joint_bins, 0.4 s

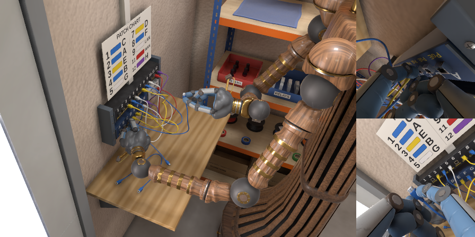R joints -8 31 -75 120 -57 -98 -123, 537 219 449, 100 8 -3, -3 0 -100, 0, tips 0 21 147, 14 1 181, 0 -24 105, -14 1 181. L joints 64 31 -68 78 -65 55 -1, 797 223 214, 55 -83 -5, 83 55 6, 0, tips 0 -21 147, 12 6 178, 0 24 105, -14 5 181. Torso joints 483. Base. Camera 266 1226 1254, 22 -72 -66, -94 -34 5

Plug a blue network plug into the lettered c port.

128 128 128 128 128 128 128 0 128 128 128 128 128 128 128 128 128 128 128 128 138 127 127 130 127 136 129 0 128 128 128 128 128 128 128 128 128 128 128 128 128 128 128 128
